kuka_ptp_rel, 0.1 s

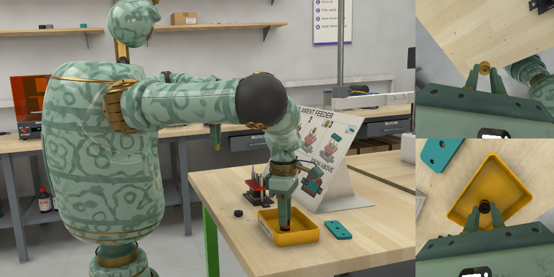R joints 106 56 -121 116 -119 78 -99, 423 -271 884, 0 0 -100, -68 -73 0, 25. L joints 109 54 -100 124 126 -103 59, 401 220 998, 0 0 -100, -68 -74 0, 25. Torso joints 317. Base. Camera 21 -1025 1262, 26 95 -19, 96 -28 -6

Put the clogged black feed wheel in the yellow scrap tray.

R: PTP_REL {A1 0.02, A2 0.06, A3 -0.01, A4 0.09, A5 -0.05, A6 0.01, A7 0.04}
R: GRIP(40.1)
L: PTP_REL {A1 0.03, A2 0.02, A3 0.00, A4 0.09, A5 0.00, A6 0.00, A7 0.07}
L: GRIP(0.9)
